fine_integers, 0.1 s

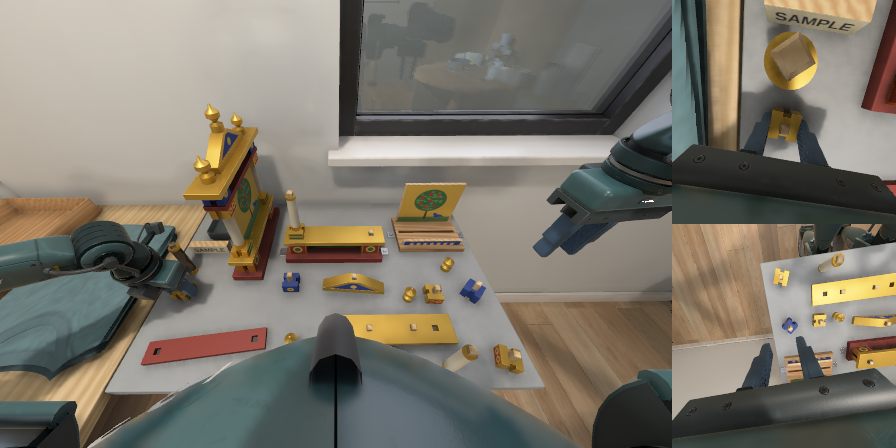R 318 -330 231, 0 1 -100, -11 99 1, 34. L 361 353 17, 17 -1 -99, -9 -100 -1, 35. Base. Head 0 46. Camera 110 0 492, 70 0 -72, 0 -100 0
31838,-33003,23134,-1677,31368,85,3382,36065,35293,1736,31251,-1436,2622,3539,0,0,0,-8,7978

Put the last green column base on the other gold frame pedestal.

31853,-32978,23115,-1677,31369,85,3382,35965,34893,2636,31255,-1432,2615,2538,-6,3,0,-11,7978
